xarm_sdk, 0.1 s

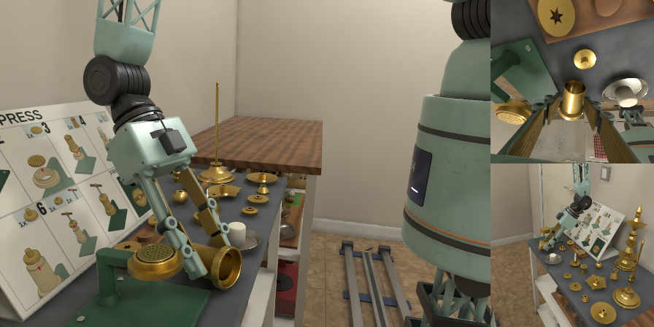R 525 314 47, -57 21 -79, -35 -94 0, 62. Camera 361 801 344, 20 -94 -26, -98 -22 3
arm.set_servo_cartesian([524.7, 313.6, 46.6, 179.7, 37.4, -20.6])
arm.set_gripper_position(300)

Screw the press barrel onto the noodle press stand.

arm.set_servo_cartesian([524.5, 313.6, 41.6, 180.0, 36.8, -20.6])
